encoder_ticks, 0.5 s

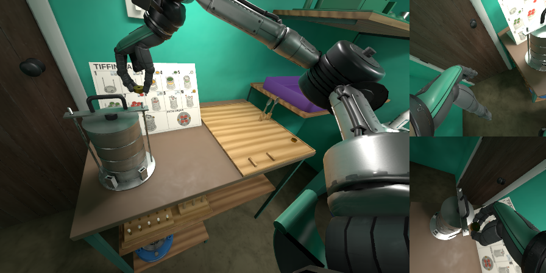R joints 127 51 -91 96 106 -69 5, 551 -137 285, -1 1 -100, 73 68 0, 19, tips 15 30 124, 23 64 126, 6 63 125, -10 42 56, -22 41 51. L joints 82 62 -32 125 73 -106 47, 458 244 282, 0 0 -100, -100 0 0, 96, tips 15 12 123, 21 -106 124, 4 -106 125, -13 -107 122, -28 -104 102. Torso joints 183. Base. Head -35 29. Camera 163 -52 438, 60 -50 -62, -56 -82 12
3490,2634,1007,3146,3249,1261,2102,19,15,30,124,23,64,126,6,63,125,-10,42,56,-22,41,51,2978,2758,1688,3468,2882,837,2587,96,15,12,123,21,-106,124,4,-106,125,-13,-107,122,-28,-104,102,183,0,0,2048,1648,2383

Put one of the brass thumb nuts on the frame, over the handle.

3506,2650,981,3175,3252,1280,2111,4,16,43,120,23,56,123,6,57,123,-10,42,56,-21,41,52,2983,2756,1689,3466,2884,833,2587,96,15,12,123,21,-106,124,4,-106,125,-13,-107,122,-28,-104,102,181,0,0,2048,1650,2382
